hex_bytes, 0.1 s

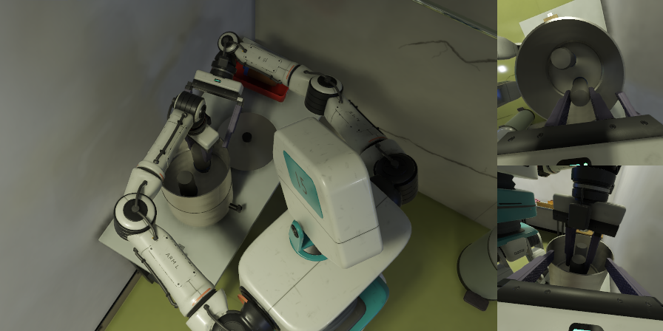R -137 1396 657, -31 33 -89, -94 0 33, 128. L -144 1438 630, 1 100 0, -76 0 65, 45. Base. Camera 1696, -1 93 38, 100 1 0

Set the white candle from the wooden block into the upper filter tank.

800800800800800800000800800800802801A96BA8800800800
